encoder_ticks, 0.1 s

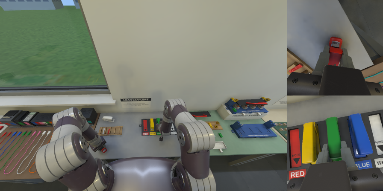R joints -6 36 58 90 7 -42 -1, 461 -164 68, 61 -1 -79, 0 -100 2, 28. L joints 31 19 74 84 0 3 -167, 282 322 53, 0 0 -100, -70 71 0, 28. Torso joints 794. Base. Camera 24 -2 893, 71 -2 -70, -3 -100 0
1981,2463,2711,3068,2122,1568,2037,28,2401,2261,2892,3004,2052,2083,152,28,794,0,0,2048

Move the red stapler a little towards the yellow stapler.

1977,2477,2730,3056,2125,1516,2040,18,2404,2249,2908,2995,2097,2083,104,18,794,0,0,2048
